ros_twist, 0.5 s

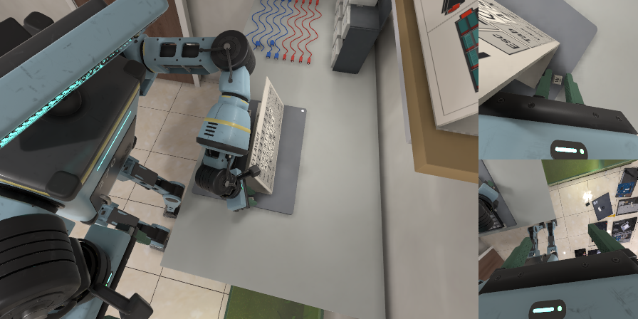R 344 -262 335, 0 0 -100, 0 -100 0, 110. L 498 24 30, 46 18 -87, 36 -93 0, 26. Base. Camera 530 -233 770, -12 46 -88, 97 24 -1

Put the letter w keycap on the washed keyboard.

right_twist: {linear: {x: 0.000, y: 0.000, z: 0.000}, angular: {x: 0.00, y: 0.00, z: 0.00}}
right_gripper: {position: 0.110}
left_twist: {linear: {x: -0.004, y: -0.001, z: 0.006}, angular: {x: 0.00, y: 0.00, z: 0.00}}
left_gripper: {position: 0.009}
cmd_vel: {linear: {x: 0.000, y: 0.000}, angular: {z: 0.000}}
